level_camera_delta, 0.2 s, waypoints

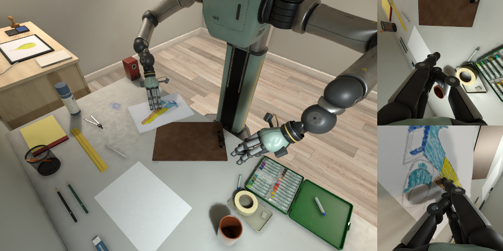R -176 708 815, 16 76 -63, 21 -65 -73, 0, tips 0 26 140, 23 11 156, 0 38 158, -23 11 156. L 182 541 376, -64 77 5, 77 64 3, 0, tips 0 -23 137, 23 -9 155, 0 -31 156, -23 -9 155. Camera 722, 0 73 68, 100 0 0

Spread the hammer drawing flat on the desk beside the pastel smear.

R502505500502500499500t500514490i500497499m500474498r500503499 L500500499t500493493i500499501m500512500r500500500
